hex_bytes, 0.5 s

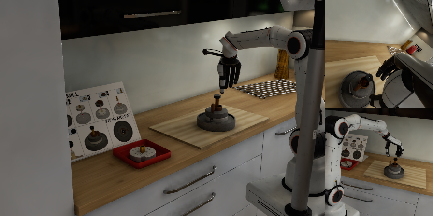R 300 549 1952, -3 100 7, 18 -6 98, 60, tips 21 26 177, 30 107 178, 5 108 178, -18 108 173, -39 111 155. Base. Camera 783, 0 32 95, 100 0 0

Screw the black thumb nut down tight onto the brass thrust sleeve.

5A948D68C49AA267FA8EE800800800800800800800800800800800800800800800800800800
